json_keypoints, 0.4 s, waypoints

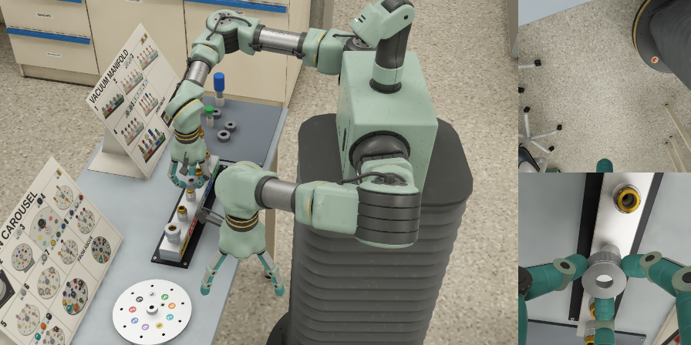R 475 -83 989, 0 0 -100, 85 -52 0, 32, tips 0 -24 146, 20 12 146, -21 12 146. L 326 360 1162, 0 0 -100, 0 -100 0, 142, tips 0 82 147, 71 -41 147, -71 -41 147. Base. Camera 298 1178 2190, 0 -73 -68, -100 -1 1
{"right": {"points": [475.0, -82.6, 1108.8, 452.6, -69.4, 988.8, 496.7, -96.5, 988.7], "thumb": [0.0, -24.3, 145.7], "index": [20.5, 11.9, 145.9], "middle": [-20.5, 11.7, 146.0]}, "left": {"points": [326.3, 360.1, 1281.8, 326.4, 278.8, 1162.0, 326.1, 440.9, 1161.6], "thumb": [0.0, 82.0, 146.6], "index": [71.1, -41.1, 146.5], "middle": [-71.1, -41.0, 146.5]}, "base": [0.0, 0.0, 0.000]}

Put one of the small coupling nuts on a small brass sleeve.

{"right": {"points": [497.8, -26.0, 1091.5, 480.6, -21.3, 971.4, 515.3, -31.9, 971.5], "thumb": [0.0, -17.1, 142.9], "index": [10.5, 6.8, 141.8], "middle": [-10.2, 5.7, 141.7]}, "left": {"points": [326.2, 360.2, 1281.8, 326.3, 279.1, 1161.9, 325.9, 441.2, 1161.7]}, "base": [0.1, 0.1, 0.000]}
